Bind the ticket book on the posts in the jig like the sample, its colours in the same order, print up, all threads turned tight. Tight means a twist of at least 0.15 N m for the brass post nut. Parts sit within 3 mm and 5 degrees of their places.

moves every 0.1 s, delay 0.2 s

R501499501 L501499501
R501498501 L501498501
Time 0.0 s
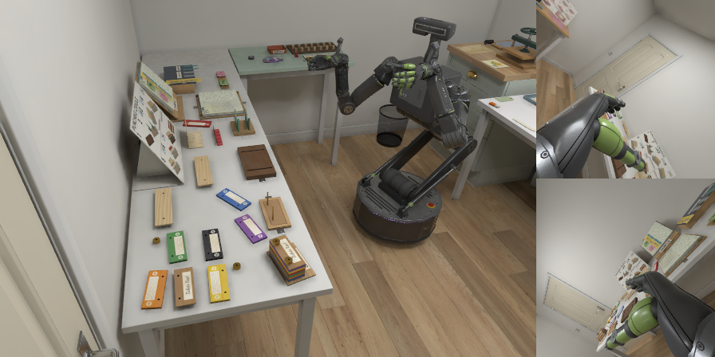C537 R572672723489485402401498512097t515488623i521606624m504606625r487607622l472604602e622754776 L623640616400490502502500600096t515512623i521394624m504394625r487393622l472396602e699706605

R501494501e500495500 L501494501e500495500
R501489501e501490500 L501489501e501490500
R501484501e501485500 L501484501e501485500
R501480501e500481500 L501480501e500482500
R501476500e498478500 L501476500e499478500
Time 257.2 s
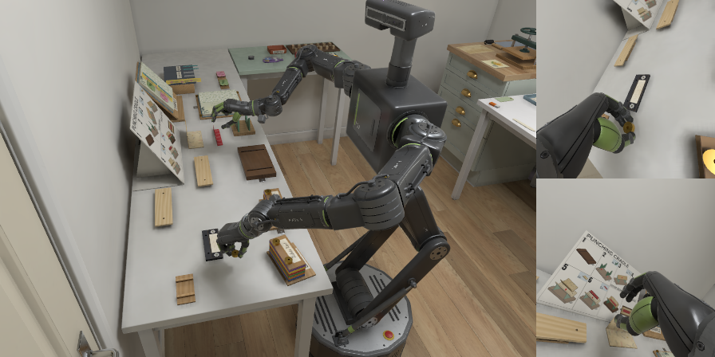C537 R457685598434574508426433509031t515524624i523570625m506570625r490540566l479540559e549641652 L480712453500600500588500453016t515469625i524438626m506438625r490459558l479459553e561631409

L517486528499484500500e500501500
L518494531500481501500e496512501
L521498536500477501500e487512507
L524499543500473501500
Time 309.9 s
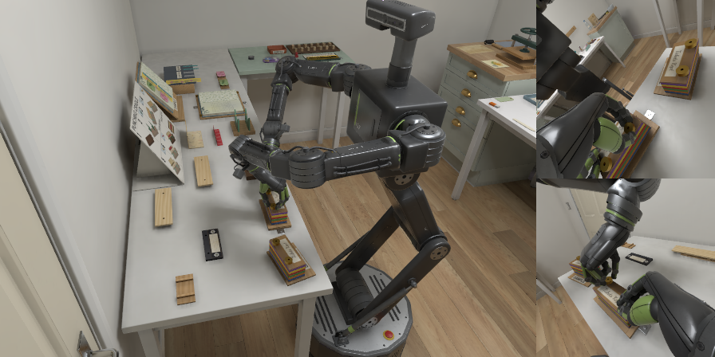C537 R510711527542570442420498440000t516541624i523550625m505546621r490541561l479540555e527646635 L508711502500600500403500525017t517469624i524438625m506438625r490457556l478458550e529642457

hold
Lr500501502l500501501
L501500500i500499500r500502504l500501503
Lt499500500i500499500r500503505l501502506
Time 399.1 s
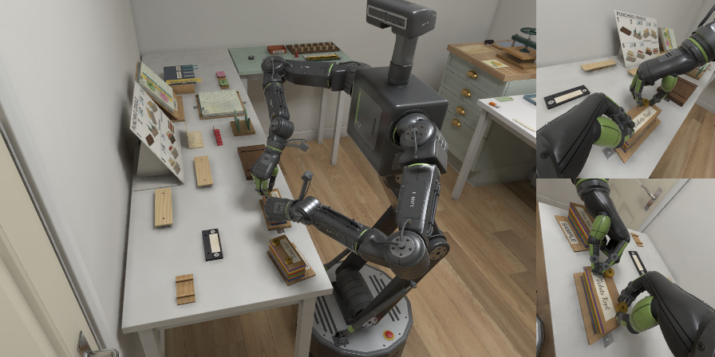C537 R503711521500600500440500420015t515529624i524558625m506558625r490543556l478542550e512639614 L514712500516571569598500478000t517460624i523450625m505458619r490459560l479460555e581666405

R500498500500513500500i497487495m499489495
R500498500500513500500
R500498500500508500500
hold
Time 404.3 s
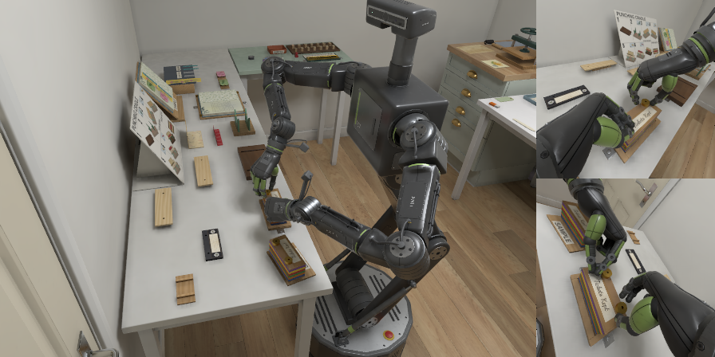C537 R503711521500600500436500423029t515525624i524568625m506568625r490540566l479539559e512640613 L514712500516571569597500478000t517460624i523450625m505458619r490459560l479460555e581666405

hold
Lm500492506
hold
Rt500503500i499496500m500496500
hold
Rt500503500i500496500m500496500
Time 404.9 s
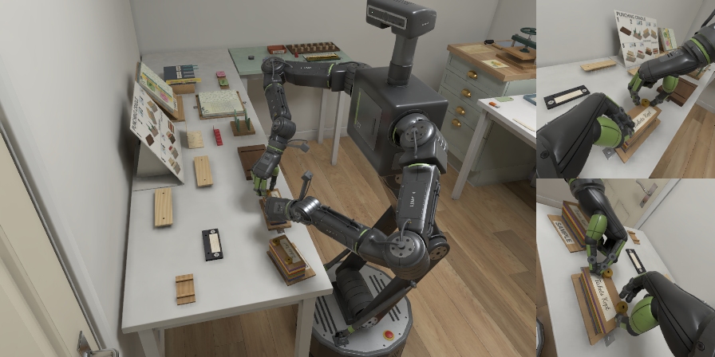C537 R503711521500600500436500423029t515525624i524568625m506568625r490540566l479539559e512640614 L514712500516571569597500478000t517460624i523450625m505458619r490459560l479460555e581666405

Rt500503500i500496500m500496500
Ri500496500m500496500
Rt500498500i500496500m500495500
Ri500496500m500498500
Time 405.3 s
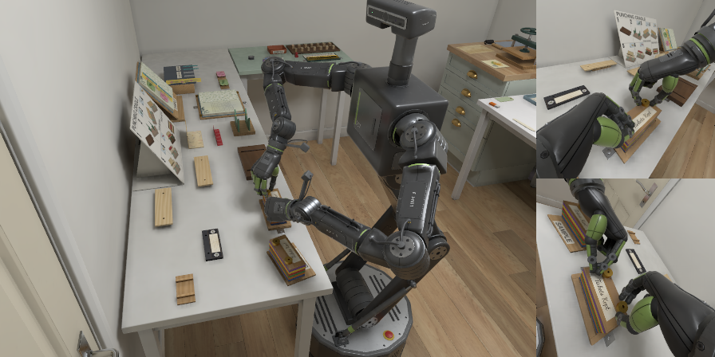C537 R503711521500600500436500423021t515528624i524563625m506563625r490540566l479539559e512640614 L514712500516571569597500478000t517460624i523450625m505458619r490459560l479460555e581666405

Rt501511498i499496499m500496498r500500499l500500499
R501499501500501500500t502523493i498491496m499491495r500500497l500500497
R501499501500506500500t503531488i498487494m499487493e499499496
R500499500500511500500t502528489i498486494r500500497l501500497
R500499500500513500500t502528489i497485494m500486494r500500497
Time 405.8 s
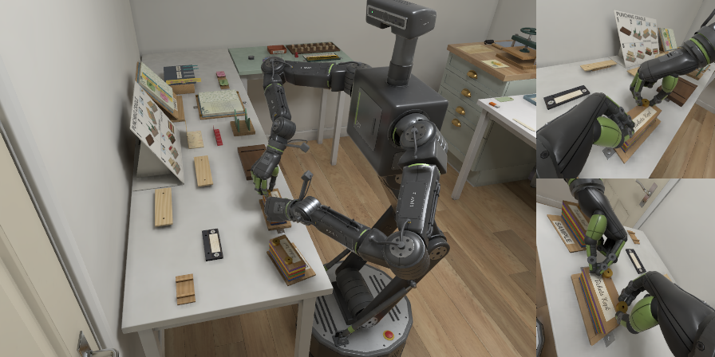C537 R503711521500600500435500424015t516531624i524560625m506560624r490540564l479539557e511640613 L514712500516571569597500478000t517460624i523450625m505458619r490459560l479460555e581666406

R500498500500512500500t503528489r500500497l500501498
R500498500500508500500i497486495r500500497l500500498
Lm501493506
Rt506529488r500501497l500501498
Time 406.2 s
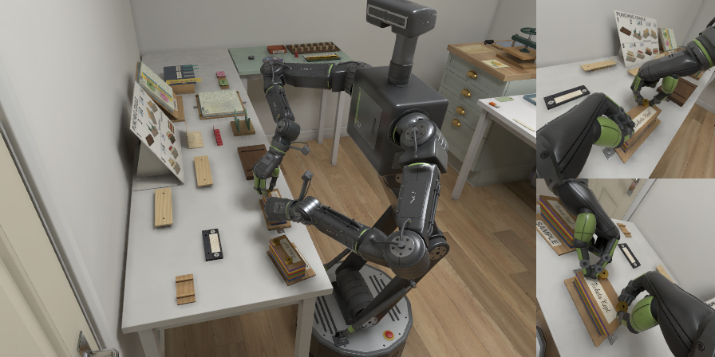C537 R503711521500600500424500436014t513531624i523559625m507560625r491540561l479540555e511642611 L514712500516571569597500478000t517460624i523450625m505458619r490459560l479460555e581666406

hold
hold
Rt507529489r499501499l500501499
hold
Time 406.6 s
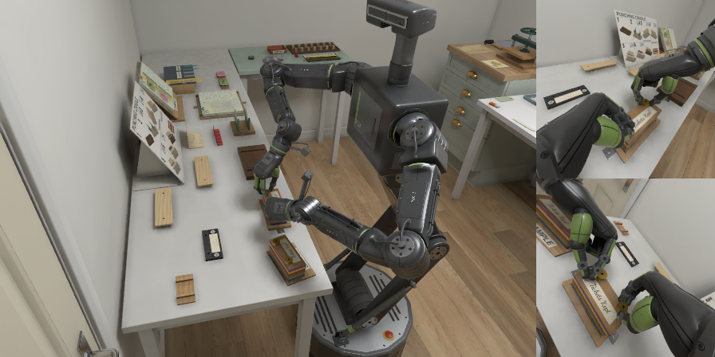C537 R503711521500600500422500438014t513531624i524559625m507560625r491541557l479541552e511642610 L514712500516571569597500478000t517460624i523450625m505458619r490459560l479460555e581666406

hold
Rt507529488r500501499l500500499
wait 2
R499498501500506500500
R499498501500512500500
R499498500500514500500
R500499500500514501500
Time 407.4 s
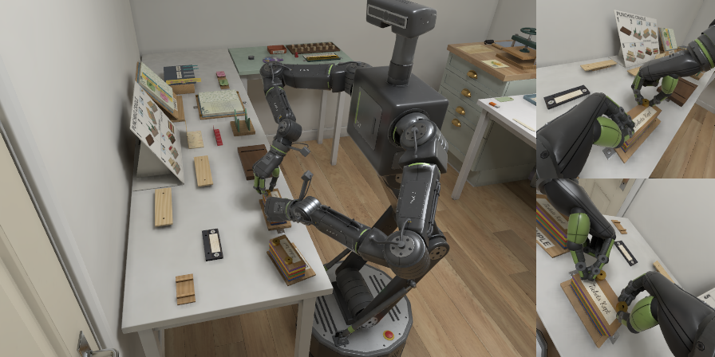C537 R503711521500600500419500442014t514531624i524559625m507560625r490542556l478542551e510643610 L514712500516571569598500478000t517460624i523450625m505458619r490459560l479460555e581666406

R499499501500509501500t510529488m498485493r500501500
R499498501500504500500
hold
hold
